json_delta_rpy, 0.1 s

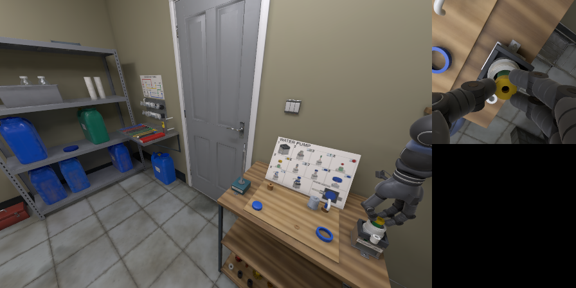R 800 -186 163, 5 -1 -100, 48 -88 4, 15, tips 0 -21 176, 15 15 178, -15 18 178. Base. Camera 128 53 641, 70 57 -42, 63 -78 -1

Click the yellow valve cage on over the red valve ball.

{"arm": {"grip": 0.00}}
